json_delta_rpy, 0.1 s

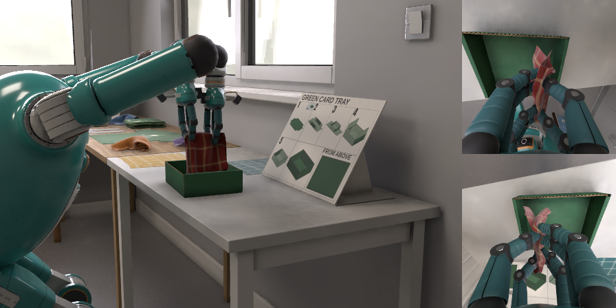R 458 -42 161, 7 -11 -99, 2 99 -11, 0, tips 0 -6 143, 12 6 145, -12 6 145. L 526 -44 147, -7 -11 -99, -3 -99 11, 0, tips 0 7 147, 12 -4 148, -12 -6 147. Base. Camera 9 -1485 365, 36 92 -17, 93 -37 -1

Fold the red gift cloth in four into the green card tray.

{"right": {"position": {"x": -0.2, "y": -3.3, "z": -3.1}, "rotation": {"roll": -1.2, "pitch": 0.0, "yaw": 0.0}}, "left": {"position": {"x": -0.2, "y": -3.9, "z": -3.0}, "rotation": {"roll": -1.1, "pitch": 0.0, "yaw": 0.0}}}
